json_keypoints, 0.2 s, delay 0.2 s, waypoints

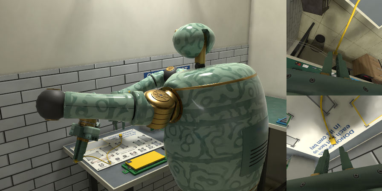R 613 -2 65, 38 -28 -88, 61 79 0, 26. L 373 381 119, -13 45 -88, -97 -26 1, 11. Base. Camera -502 832 604, 72 -65 -26, -68 -73 -3
{"right": {"points": [567.6, 32.0, 171.2, 598.8, -20.4, 65.3, 626.7, 16.1, 65.5]}, "left": {"points": [387.8, 326.9, 224.8, 357.8, 377.3, 119.0, 387.5, 385.2, 118.8]}, "base": [0.0, 0.0, 0.000]}

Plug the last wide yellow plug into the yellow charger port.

{"right": {"points": [569.2, 26.4, 139.7, 601.9, -24.7, 33.6, 628.2, 13.0, 33.6]}, "left": {"points": [387.4, 327.2, 224.9, 362.7, 379.1, 119.1, 382.5, 384.2, 119.0]}, "base": [0.0, 0.2, 0.000]}
